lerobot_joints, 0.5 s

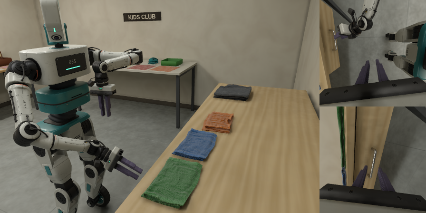R joints 40 30 -90 81 -29 -42 17, 576 -108 723, 84 20 -50, -51 -2 -86, 40. L joints 90 16 -91 116 -90 89 18, 323 10 962, 0 0 -100, -99 -14 0, 24. Torso joints 401. Base. Camera 1087 -880 1436, -41 84 -36, 90 43 -3
{"right_j1.pos": 39.9, "right_j2.pos": 30.0, "right_j3.pos": -90.3, "right_j4.pos": 80.6, "right_j5.pos": -28.8, "right_j6.pos": -42.1, "right_j7.pos": 17.0, "right_grip.pos": 31, "left_j1.pos": 90.3, "left_j2.pos": 16.4, "left_j3.pos": -91.2, "left_j4.pos": 115.8, "left_j5.pos": -90.1, "left_j6.pos": 88.7, "left_j7.pos": 17.6, "left_grip.pos": 19, "t1.pos": 401.2, "forward.pos": 0.0, "left.pos": 0.0, "turn_left.pos": 0.0}

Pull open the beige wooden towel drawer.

{"right_j1.pos": 36.2, "right_j2.pos": 23.5, "right_j3.pos": -87.7, "right_j4.pos": 66.9, "right_j5.pos": -46.2, "right_j6.pos": -38.3, "right_j7.pos": 30.4, "right_grip.pos": 31, "left_j1.pos": 90.3, "left_j2.pos": 16.4, "left_j3.pos": -91.2, "left_j4.pos": 115.8, "left_j5.pos": -90.0, "left_j6.pos": 88.8, "left_j7.pos": 17.6, "left_grip.pos": 19, "t1.pos": 400.8, "forward.pos": 0.2, "left.pos": 0.0, "turn_left.pos": 0.0}
